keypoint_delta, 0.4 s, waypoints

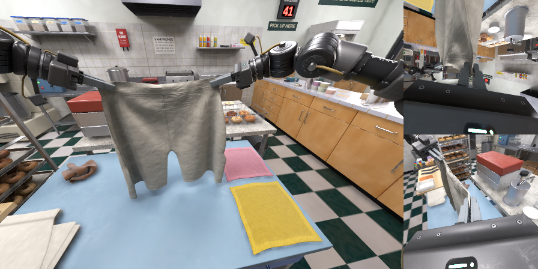R 43 92 492, -91 34 24, 20 -13 97, 3. L -285 90 431, 67 47 58, -59 -13 79, 9. Base. Head -12 32. Camera 1439, 0 52 85, 100 0 0

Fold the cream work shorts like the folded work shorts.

R459499522504500519504500509 L467500525493499504484498520 B500500500 E500500
